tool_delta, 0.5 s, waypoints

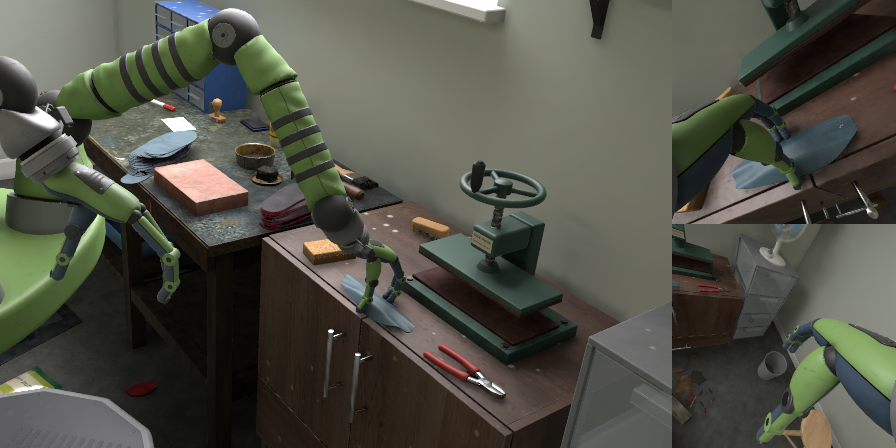R -238 490 811, 0 100 0, 98 0 -17, 118, tips 15 -28 141, 23 110 144, 6 110 144. L 139 836 1362, 3 100 2, -80 3 -60, 58, tips 14 -4 145, 23 -76 144, 6 -78 144. Camera 849, 3 44 90, 100 -7 0

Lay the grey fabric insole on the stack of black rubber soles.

R500500500500500500500 L499501505500500500481t503483501i502507502m500510501
